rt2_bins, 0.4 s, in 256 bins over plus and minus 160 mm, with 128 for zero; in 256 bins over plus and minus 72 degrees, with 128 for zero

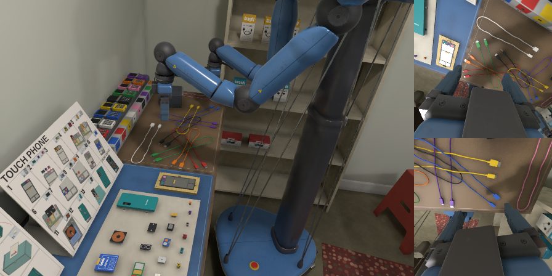R 291 -394 131, 0 0 -100, 0 -100 0, 94. L 533 -9 217, 0 0 -100, 0 -100 0, 94. Base. Camera 540 1027 792, -14 -82 -55, -99 12 8

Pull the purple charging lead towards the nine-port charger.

0 128 128 128 128 128 128 0 128 128 128 128 128 128 0 172 109 126
